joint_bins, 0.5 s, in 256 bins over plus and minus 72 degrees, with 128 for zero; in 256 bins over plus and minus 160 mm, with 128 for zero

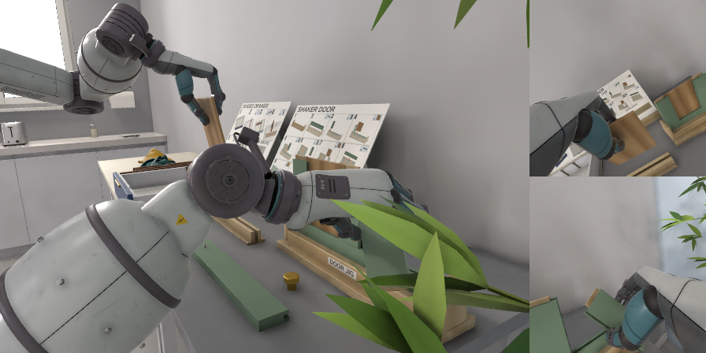R joints 17 16 9 117 1 -54 61, 715 -376 157, 70 26 -67, 58 -75 31, 50, tips 21 21 153, 29 91 155, 5 92 155. L joints 84 44 -68 132 32 -95 75, 626 79 315, 26 0 -97, -97 -1 -26, 1, tips 21 -47 153, 30 -67 155, 5 -68 154. Torso joints 540. Base. Camera 347 -731 342, 45 87 -21, 88 -47 -4

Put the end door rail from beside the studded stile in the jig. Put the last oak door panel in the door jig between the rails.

134 103 134 114 74 153 200 75 128 128 128 128 128 128 128 128 128 128 128 128 128 128 128 128 0 128 128 128 128 128 128 128 128 128 128 128 128 128
